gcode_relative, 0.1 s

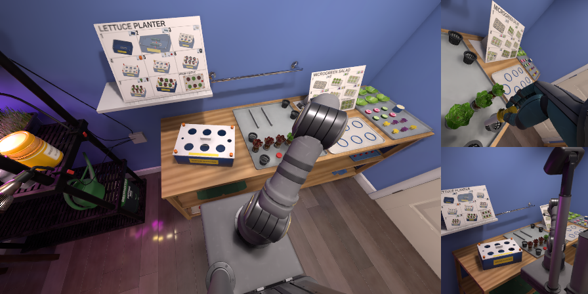R 406 -437 959, 1 -1 -100, 19 -98 1, 7, tips 13 29 104, 20 48 105, 6 49 105. Base. Head -13 55. Camera 10 141 1517, 56 -13 -82, -23 -97 0

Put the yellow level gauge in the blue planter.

G91 G1 X5.3 Y23.5 Z2.0 A-0.3 B0.0 C3.2 S0.0
